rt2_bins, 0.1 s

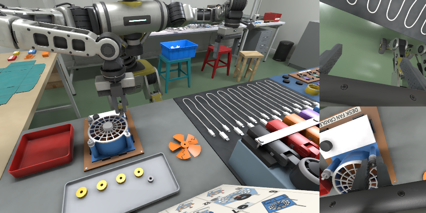R 355 -179 895, 0 0 -100, 23 97 0, 14. L 266 381 972, 0 0 -100, 0 -100 0, 110. Base. Camera 789 -259 1223, -70 38 -60, 47 88 0

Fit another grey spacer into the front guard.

0 128 128 126 128 128 128 255 128 128 128 128 128 128 0 128 128 128
